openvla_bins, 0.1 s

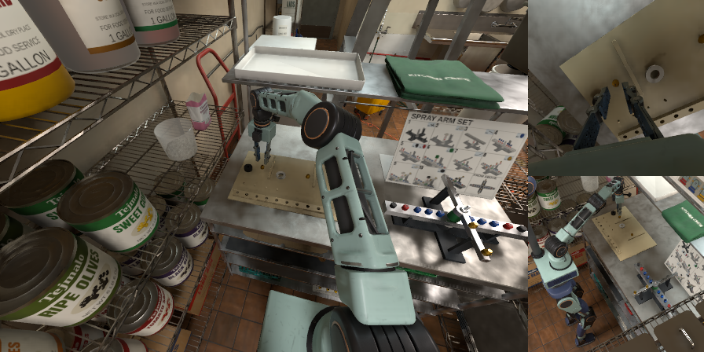R -8 -81 879, 0 66 75, 88 36 -32, 31. Base. Camera 678, 0 -66 -75

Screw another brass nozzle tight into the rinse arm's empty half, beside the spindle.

128 132 133 128 128 128 56 128 128 128
